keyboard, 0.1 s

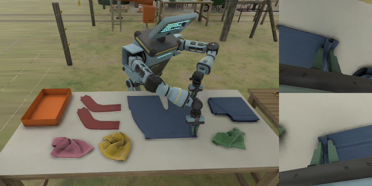R 382 913 813, 3 94 -34, -100 1 -5, 13. L 482 917 1227, 1 100 0, 100 -1 5, 14. Base. Camera 931, 1 58 81, 100 -1 0

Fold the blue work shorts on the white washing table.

R> a1 x1 L> a1 x1
